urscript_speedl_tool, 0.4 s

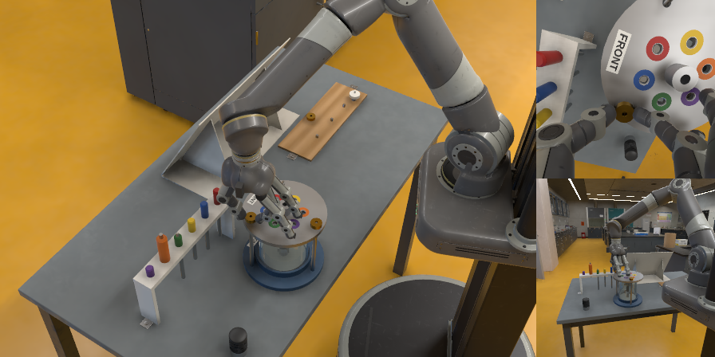R -35 1224 1049, 4 100 -1, 96 -4 -27, 20, tips 0 -24 175, 30 99 174, 0 19 177, -30 99 175. Base. Camera 1431, 0 73 69, 100 0 0

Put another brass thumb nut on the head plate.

speedl(in_tool([0.000, 0.000, 0.000, 0.00, 0.00, 0.00]), a=5)
rq_move(242)
set_thumb([0.000, 0.005, 0.003])
set_index([0.000, 0.037, -0.028])
set_middle([0.000, 0.000, 0.000])
set_ring([0.000, 0.039, -0.031])
set_base([0.000, 0.000, 0.000])
